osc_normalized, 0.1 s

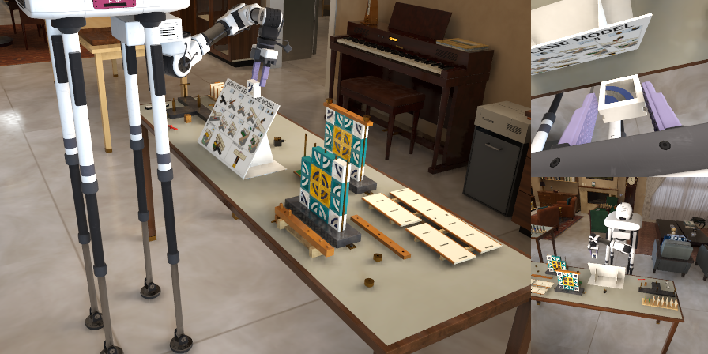R 460 -259 347, -21 1 -98, 0 -100 -1, 53. Base. Camera -475 -1967 883, 45 79 -43, 87 -49 2

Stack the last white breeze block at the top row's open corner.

[0.000, 0.000, 0.000, 0.000, 0.000, 0.000, 0.21, 0.000, -0.073, 0.000]
